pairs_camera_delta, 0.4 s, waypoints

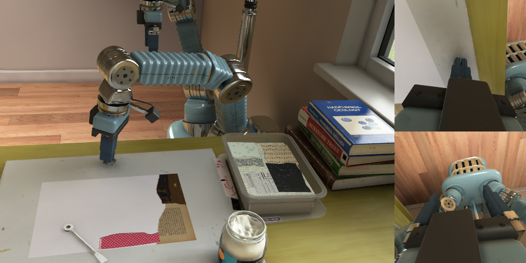R -147 -268 1249, -8 86 51, -21 -51 83, 94. L -210 54 914, -22 83 52, 21 -48 85, 2. Camera 1295, 8 -86 -51

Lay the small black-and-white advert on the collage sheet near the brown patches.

R: position x=+0 y=+0 z=+0 rotation rx=-0.1 ry=+0.0 rz=+0.0 | L: position x=+0 y=-16 z=-9 rotation rx=+0.1 ry=+0.1 rz=+0.0 grip=+2
